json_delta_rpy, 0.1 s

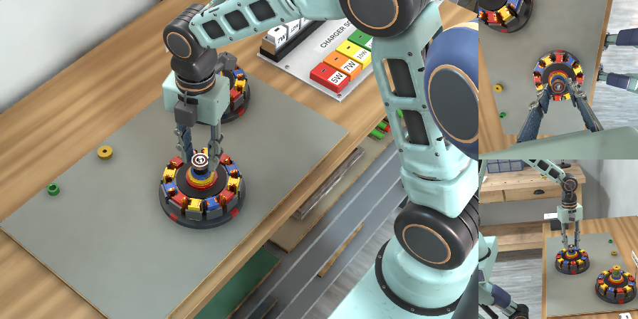R 460 40 127, 0 1 -100, -95 -30 0, 39. Base. Camera -116 623 1106, 41 -49 -77, -77 -64 0

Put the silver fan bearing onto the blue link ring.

{"arm": {"position": {"x": 0.0, "y": 0.0, "z": 3.0}}}
